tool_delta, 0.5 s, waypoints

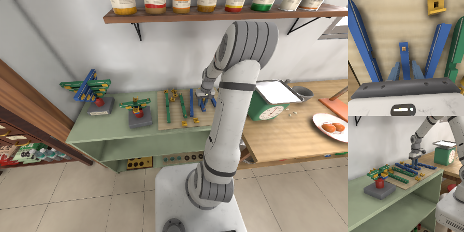R 195 578 567, 0 100 1, -99 0 -12, 32. Base. Camera 610, 0 78 62, 100 0 0

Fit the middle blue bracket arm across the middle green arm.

R500500501500500500468 B500500500
